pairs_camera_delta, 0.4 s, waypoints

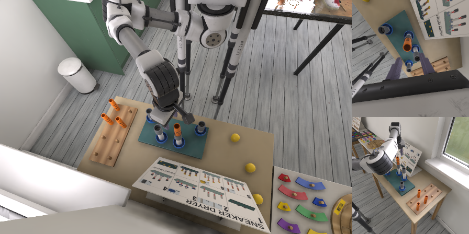R -19 11 567, 6 43 90, -51 78 -35, 46. Base. Camera 815, -6 -43 -90

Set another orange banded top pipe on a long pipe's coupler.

position x=-129 y=-12 z=+85 rotation rx=+0.1 ry=+0.1 rz=+0.0 | base forward=+0 left=+0 turn_left=+0.0
